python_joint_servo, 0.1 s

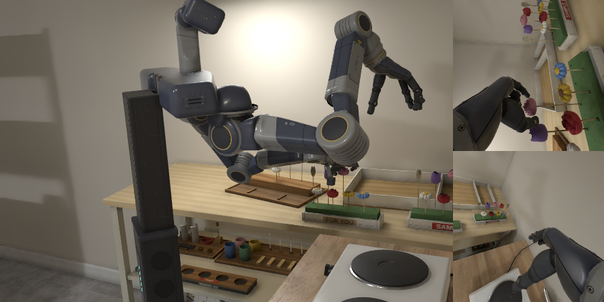R joints 55 96 -41 94 73 -109 34, 486 -295 494, 1 1 -100, 100 -8 1, 96, tips 15 -12 123, 21 106 124, 4 106 125, -13 107 122, -28 104 102. L joints 12 38 -61 86 -31 -85 19, 594 139 188, 31 70 -64, -95 24 -19, 31, tips 15 -16 125, 15 -78 126, 7 -45 65, -10 -42 58, -22 -41 52. Torso joints 707. Base. Camera -286 -1393 743, 27 93 -25, 95 -30 -7
right.servo_j([0.960, 1.670, -0.714, 1.637, 1.266, -1.911, 0.602])
right.gripper.move(0.096)
right.move_thumb(0.015, -0.012, 0.123)
right.move_index(0.021, 0.106, 0.124)
right.move_middle(0.004, 0.106, 0.125)
right.move_ring(-0.013, 0.107, 0.122)
right.move_little(-0.028, 0.104, 0.102)
left.servo_j([0.211, 0.661, -1.057, 1.494, -0.541, -1.484, 0.325])
left.gripper.move(0.031)
left.move_thumb(0.015, -0.016, 0.125)
left.move_index(0.015, -0.078, 0.126)
left.move_middle(0.007, -0.045, 0.065)
left.move_ring(-0.010, -0.042, 0.058)
left.move_little(-0.022, -0.041, 0.052)
torso.move(0.707)
base.move(0.000, 0.000, 0.000)

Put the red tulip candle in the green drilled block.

left.servo_j([0.209, 0.663, -1.056, 1.494, -0.540, -1.486, 0.324])
left.gripper.move(0.033)
left.move_thumb(0.015, -0.014, 0.124)
left.move_index(0.015, -0.080, 0.125)
left.move_middle(0.007, -0.044, 0.072)
left.move_ring(-0.010, -0.040, 0.064)
left.move_little(-0.021, -0.040, 0.056)
